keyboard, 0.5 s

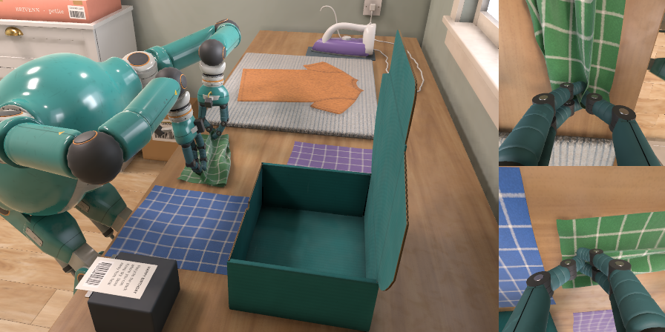R -133 590 952, 21 98 3, 14 -6 99, 0, tips 0 -4 145, 12 1 147, -12 3 146. L -106 593 1150, -2 100 -8, -99 -1 16, 0, tips 0 2 144, 12 -2 148, -12 1 145. Base. Camera 1382, 0 53 85, 100 0 0

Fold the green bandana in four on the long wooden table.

R> d11 r11 s2 i1 e1 j1 L> d15 r12 s2 k1 e1 l1
